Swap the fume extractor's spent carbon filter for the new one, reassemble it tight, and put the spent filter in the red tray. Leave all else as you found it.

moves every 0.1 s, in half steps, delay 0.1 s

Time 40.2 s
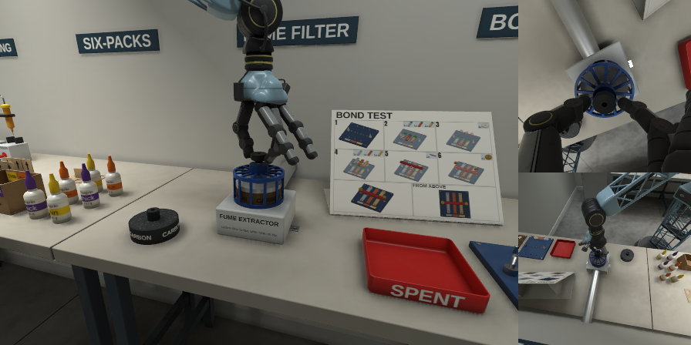C518 R500538403500600499564500423044t500465676i530624657m500532678r470624657e395427379

R501500498500592500500
R501500498500592500500e490514524
R500500500500590500500
R497500501500590500500
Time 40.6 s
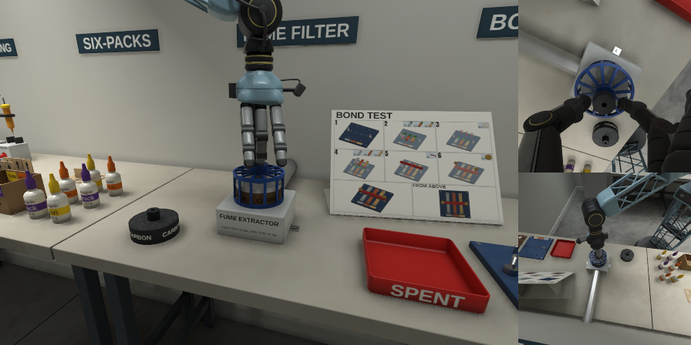C518 R500538402499600500502500400044t500465676i530624657m500532678r470624657e393429383

R498500499500590500500
R501500498500590500500
R501502498500592500500e488522528
R500502500500592500500e483540545
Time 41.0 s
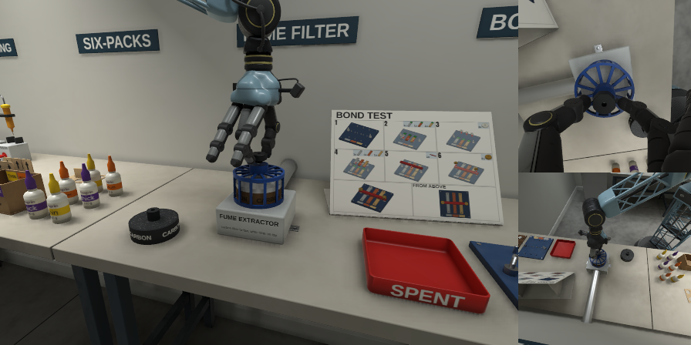C518 R500537402500600500440500420044t500465676i530624657m500532678r470624657e392431387

R499500502500568500500e482540542
R499500502500530500500
hold
hold
